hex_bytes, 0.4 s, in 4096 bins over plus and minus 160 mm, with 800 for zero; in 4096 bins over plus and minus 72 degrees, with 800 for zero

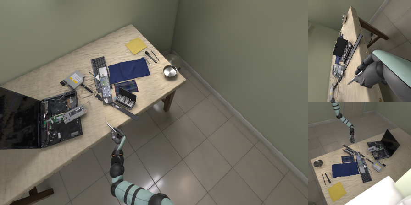R -259 788 132, -67 -1 74, 60 57 55, 0, tips 15 38 124, 21 54 126, 5 53 124, -12 42 56, -27 39 52. Base. Camera 1577, 0 93 38, 100 0 0

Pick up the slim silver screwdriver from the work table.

9DD6F5A5B800800800FFF800800800800800800800800800800800800800800800800800800
